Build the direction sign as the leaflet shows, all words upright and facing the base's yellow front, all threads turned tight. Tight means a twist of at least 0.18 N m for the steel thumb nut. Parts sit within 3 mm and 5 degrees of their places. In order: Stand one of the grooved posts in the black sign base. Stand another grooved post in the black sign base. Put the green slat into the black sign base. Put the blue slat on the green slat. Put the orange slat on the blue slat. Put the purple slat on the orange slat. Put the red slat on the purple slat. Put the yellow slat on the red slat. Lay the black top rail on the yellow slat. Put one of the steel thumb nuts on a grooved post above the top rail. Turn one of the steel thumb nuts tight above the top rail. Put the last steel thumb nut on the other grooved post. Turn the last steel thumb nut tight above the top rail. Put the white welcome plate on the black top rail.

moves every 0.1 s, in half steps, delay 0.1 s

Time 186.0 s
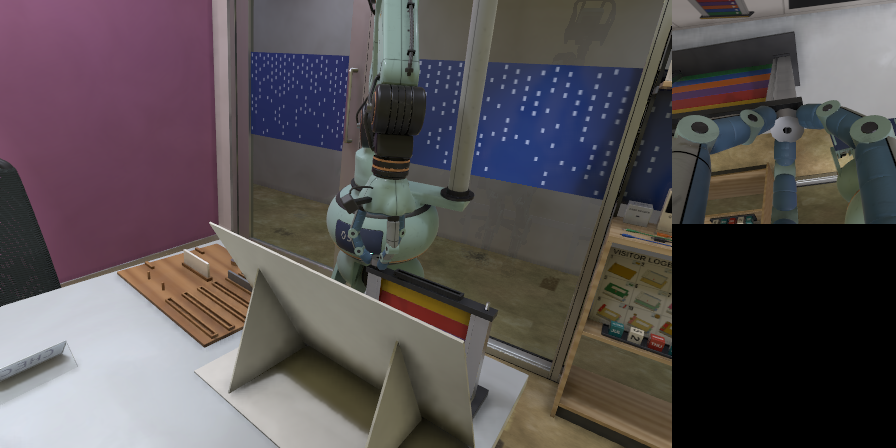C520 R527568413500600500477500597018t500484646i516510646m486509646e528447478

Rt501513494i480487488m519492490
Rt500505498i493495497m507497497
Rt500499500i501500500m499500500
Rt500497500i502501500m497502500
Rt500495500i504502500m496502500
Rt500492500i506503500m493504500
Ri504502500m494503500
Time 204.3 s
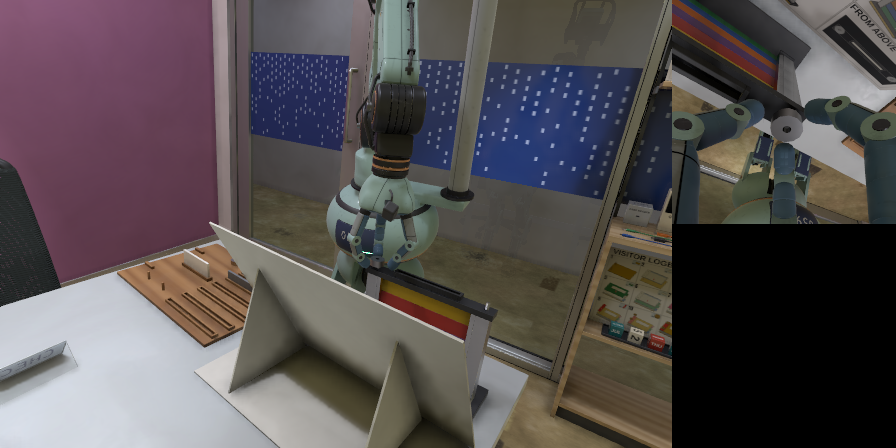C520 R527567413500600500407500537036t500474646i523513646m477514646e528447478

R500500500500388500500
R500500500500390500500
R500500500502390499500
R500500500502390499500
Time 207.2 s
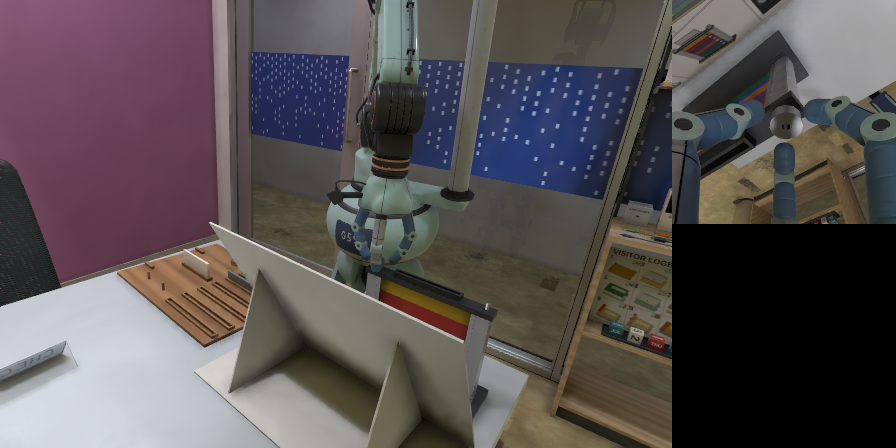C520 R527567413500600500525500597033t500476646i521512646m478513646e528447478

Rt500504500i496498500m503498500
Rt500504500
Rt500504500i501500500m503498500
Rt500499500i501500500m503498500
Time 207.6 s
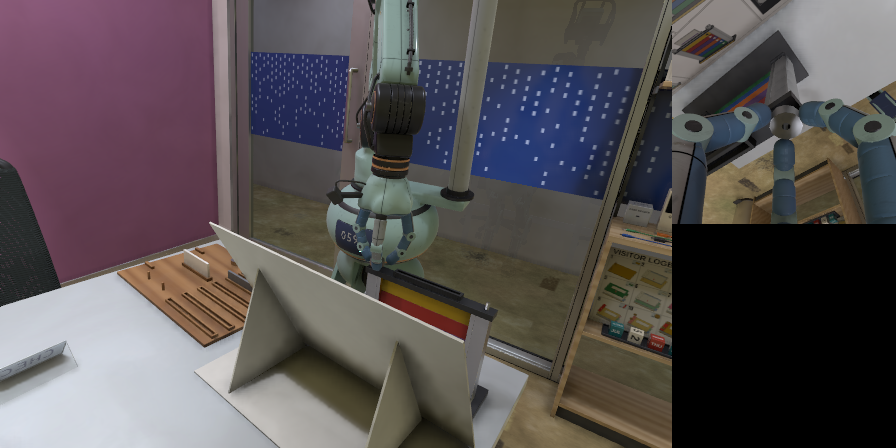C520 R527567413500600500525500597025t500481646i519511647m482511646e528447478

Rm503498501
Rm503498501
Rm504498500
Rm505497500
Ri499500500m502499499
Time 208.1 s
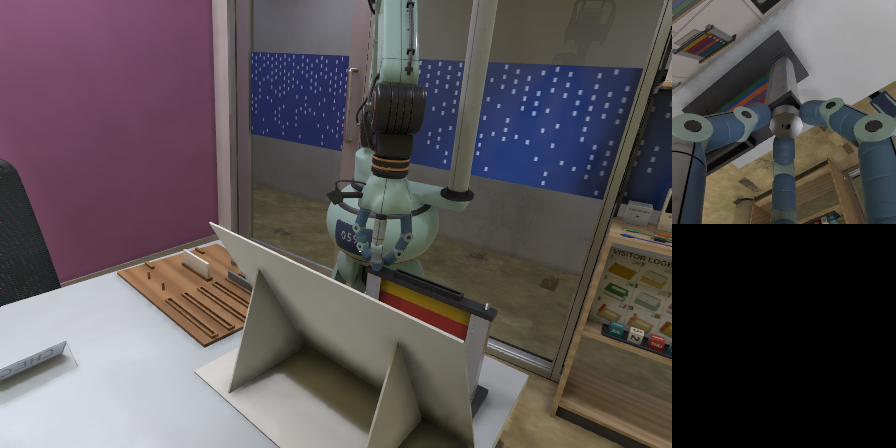C520 R527567413500600500525500597023t500480646i520511647m486508647e528447478

Rt500508497i489494495m511494494
Rt500516492i479488488m520488486
Rt500517492i478488487m523487485
Rt500512494i482490490m519490488
R500500500500508500500t500511495
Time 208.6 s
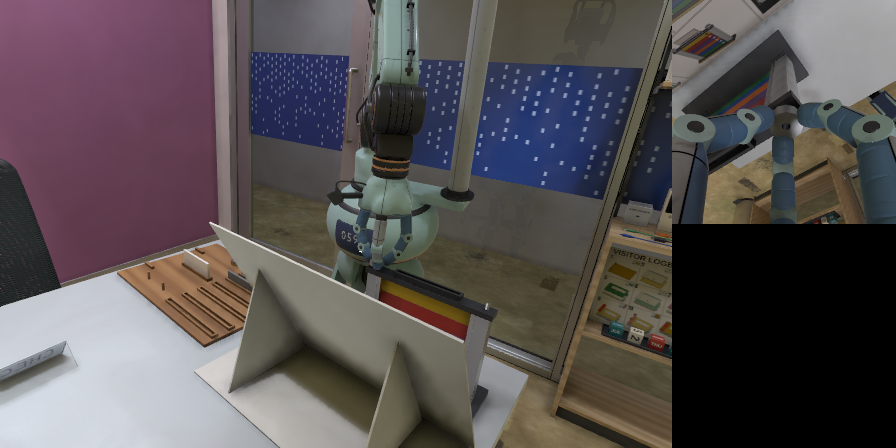C520 R527568413500600500525500597018t500483645i517510646m487506646e528447478

R500500500500546500500
R500500500500588500500
R498500501500608500500t500513494i481490490m520491488
R500500500501610502500t500515493i479489488m522489486
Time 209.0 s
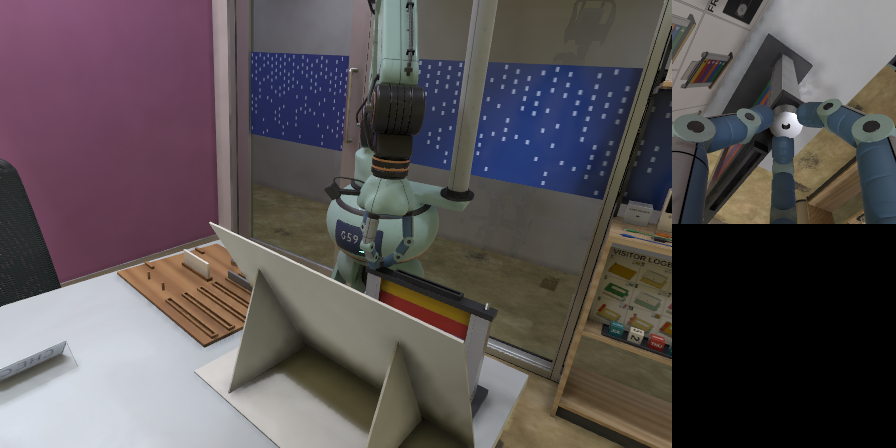C520 R527568413500600500571500570018t500483645i517509646m487506646e528447478

R501500502501610502500t500517491i476487485m524488483
R501500502500610500500t500518490m525488482
R501498502500612500500i476487485m525489483
R503498503500612500500
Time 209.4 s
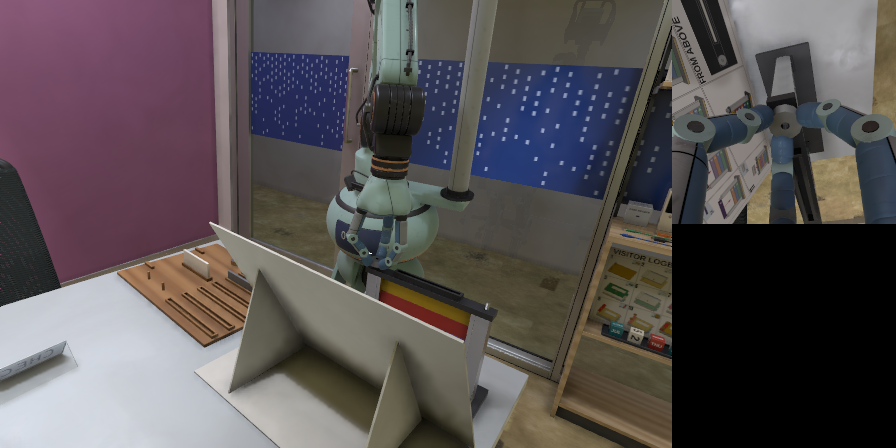C520 R526568413500600500600500496018t500483645i517509645m487506646e528447478

R503500503500612500500
R502498501500610500500
R504498501500610500500
R504500501500610500500
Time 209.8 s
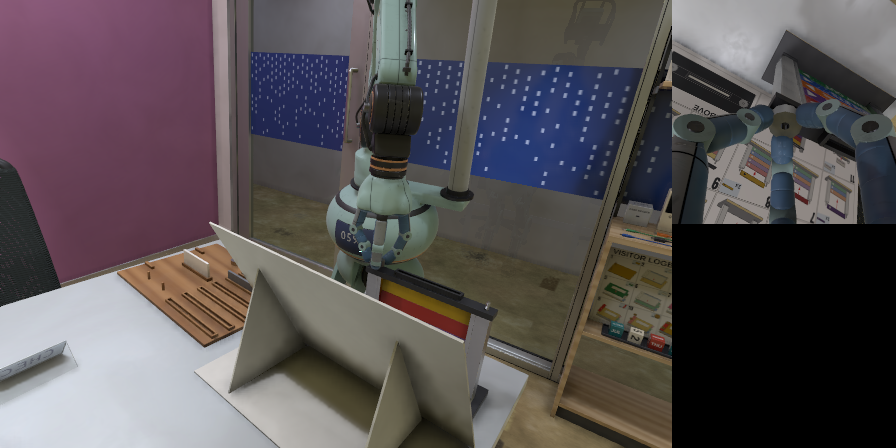C520 R526568413500600500564500423018t500482645i517509645m487505646e528447478

R506498500500612500500
R506498500500612500500m527491483
R506498500500612500500
R508498498500610500500
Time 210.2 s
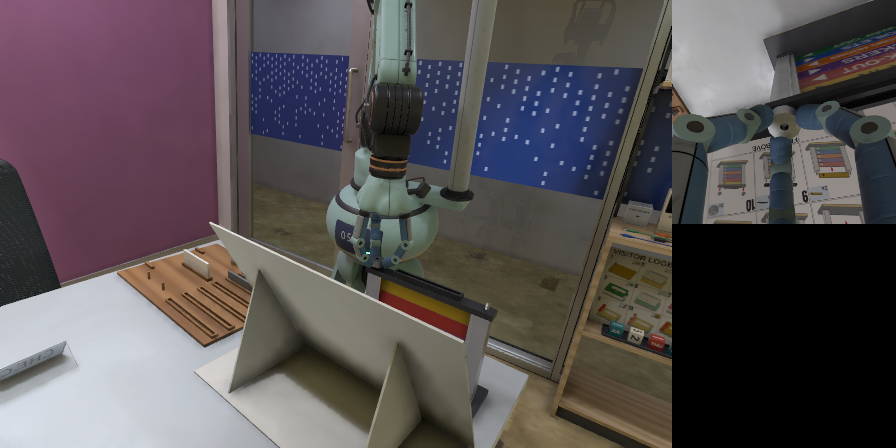C520 R526568414500600500487500401018t500482645i515510645m486505646e528447478

R507498496500610500500
R507498496498612501500i479485486
R507498496498612501500
R505498495498610501500
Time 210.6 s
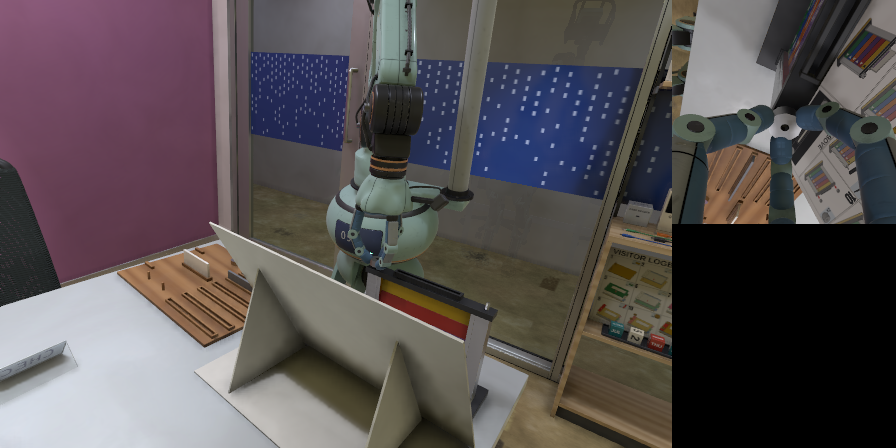C520 R526568414500600500418500443018t500483645i515510645m486506646e528447478

R505498495498610501500m529491482
R505498495498612501500
R504498493498612501500
R502498493498612501500
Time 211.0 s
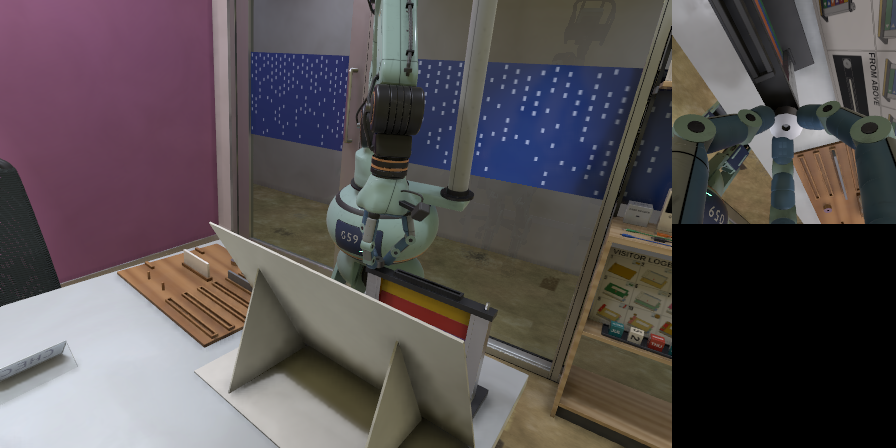C520 R526568414500600500402500522018t500484645i516510646m486507646e528447478

R502498493498610501500
R500498494500610500500
R500498494500610500500t499516491i478484484m528490481
R498498494498604501500
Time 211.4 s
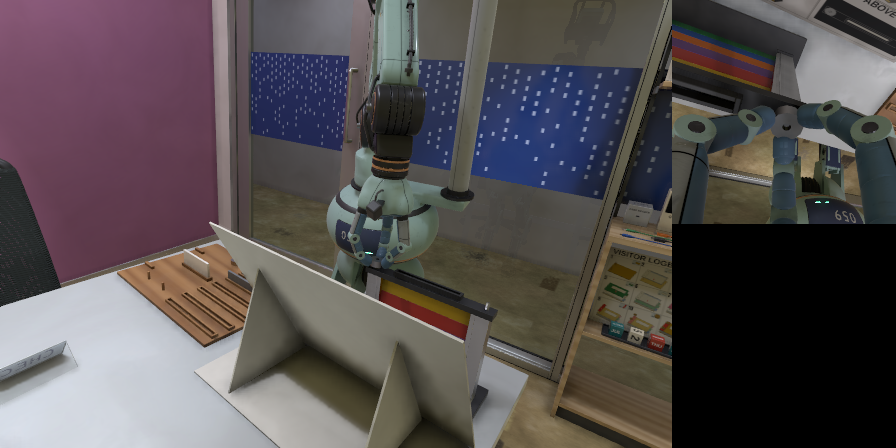C520 R527568414500600501450499587018t500484645i517510646m487507646e528447477

R499498496498566501500
hold
hold
hold
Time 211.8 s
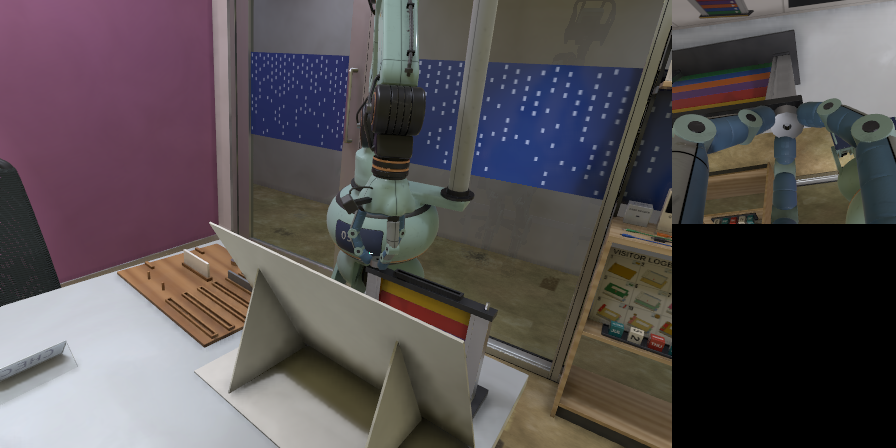C520 R527568414500600500477500597018t500484645i518510646m488508646e528447478

Rt500508496i487492493m515494492
Rt500501500i499500500m501500500
Rt500498500i502501500m498501500
Rt500496500i503501500m497502500
Rt500493500i505502500m493504499
Rt500494501i504502500m492504499
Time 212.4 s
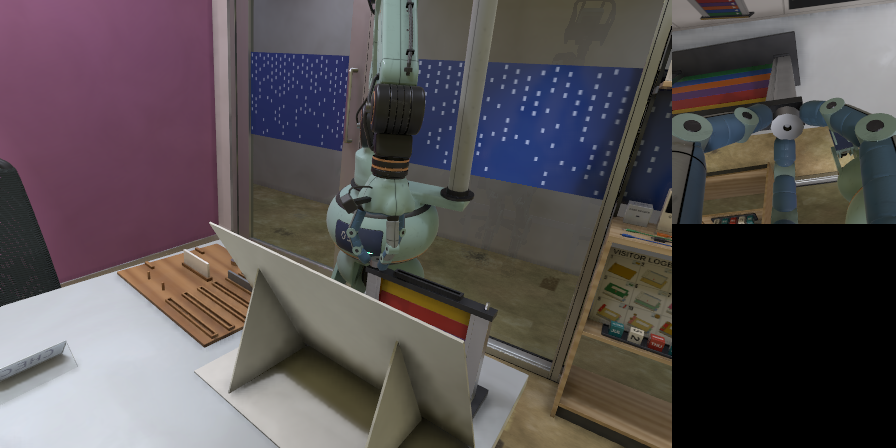C520 R527568413500600500477500597027t500479645i521512646m483511646e528447478

Rt500496501i501501500
Rt500498501m497501500
R500500500500476500500m499500501
R500500500500432500500m500500501
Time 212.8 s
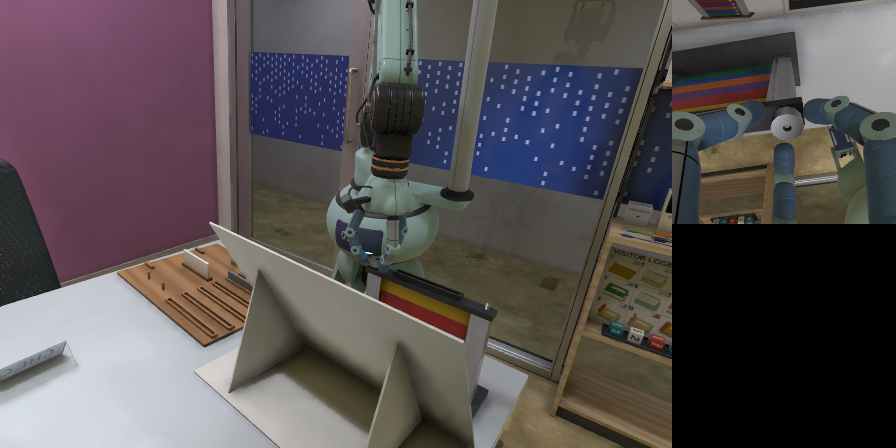C520 R527568413500600500470500595036t500475646i522513646m477513646e528447478

R500500500500400500500
R500500500500390500500
R500500500500390500500
R500500500500388500500
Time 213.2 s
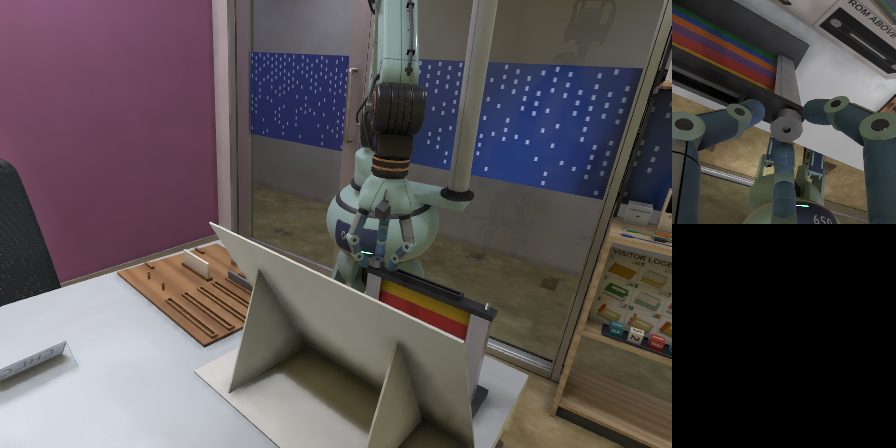C520 R527568413500600500412500547036t500475646i522513646m477513647e528447478

R500500500502388499500
R500500500501390498500
R500500500499390498500
R500500500500390500500
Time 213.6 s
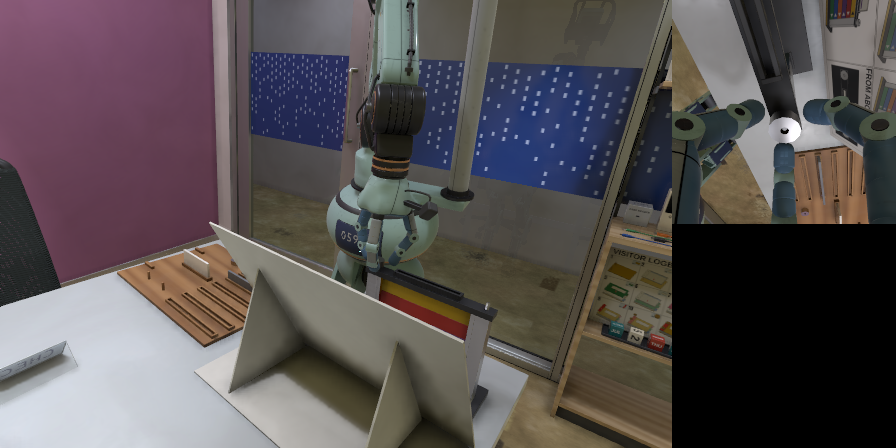C520 R527568413500600500406500466036t500475646i522513646m477513647e528447478

R500500500500390500500
R500500500500390500500
R500500500502390499500
R500500500502388499500
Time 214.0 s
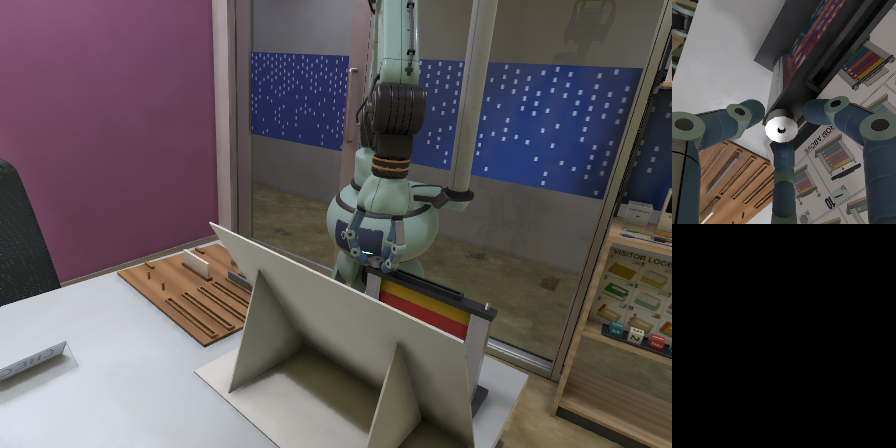C520 R527568413500600500461500408036t500475646i522513646m477513647e528447478

R500500500499390498500
R500500500499390498500
R500500500500390500500
R500500500500390500500
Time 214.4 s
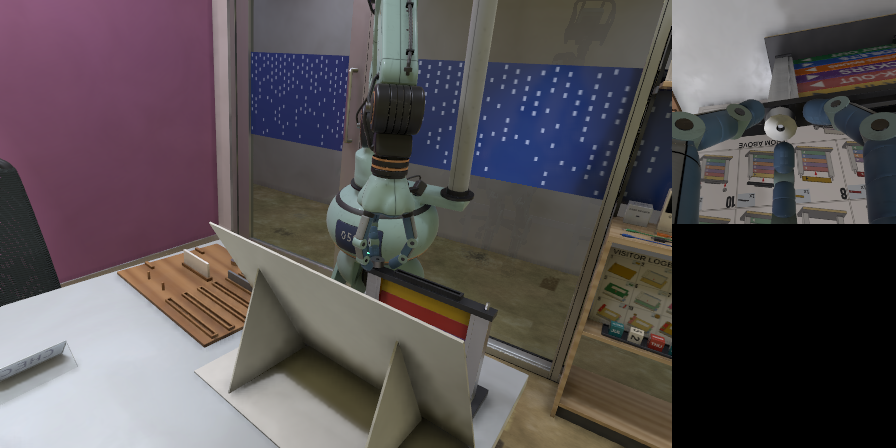C520 R527568413500600500541500409036t500475646i522513646m477513647e528447478

R500500500500388500500
R500500500500390500500
R500500500502390499500
R500500500502390499500
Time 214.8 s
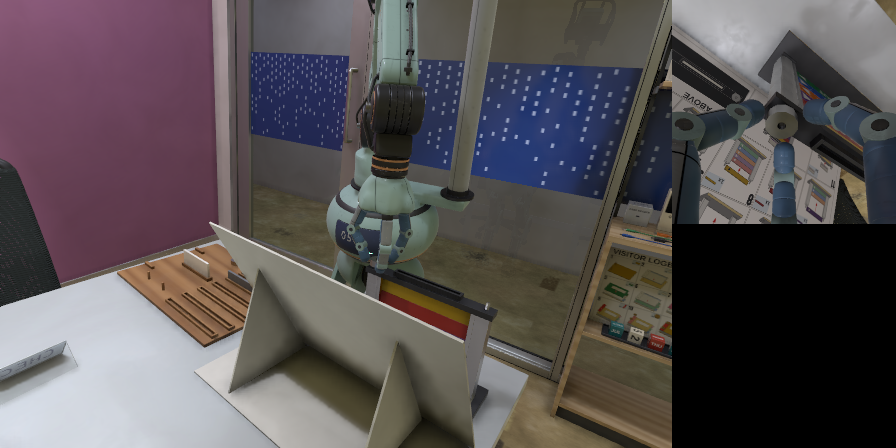C520 R527568413500600500595500469036t500475646i522513646m477513647e528447478

R500500500500390500500
R500500500500390500500
R500500500500388500500
R500500500499388498500
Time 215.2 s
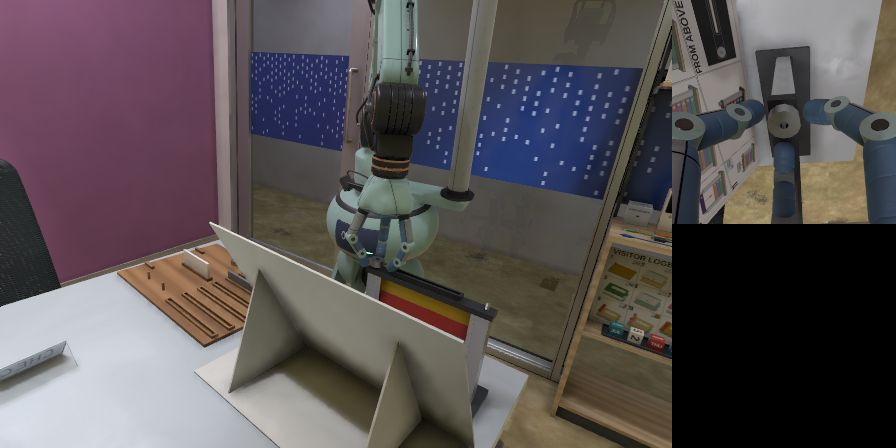C520 R527568413500600500587500549036t500475646i522513646m477513647e528447478

R500500500499390498500
R500500500500392500500
R500500500500414500500
R500502500500458500500
